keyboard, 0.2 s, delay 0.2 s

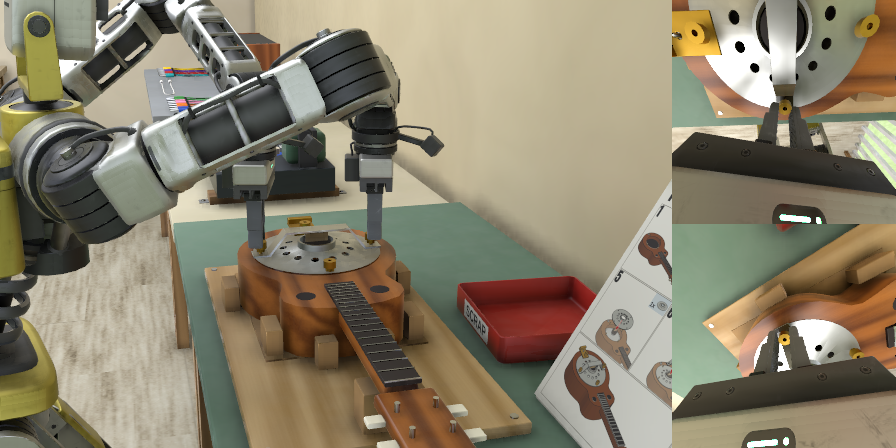R 58 385 1151, 0 100 0, -2 0 -100, 16. L -116 385 1111, 0 100 0, -2 0 -100, 16. Base. Camera 485, 0 31 95, 100 0 0

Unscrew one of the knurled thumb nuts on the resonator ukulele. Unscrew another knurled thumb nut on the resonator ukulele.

R> a1 w2 q22 x16 L> d1 s2 q22 x16
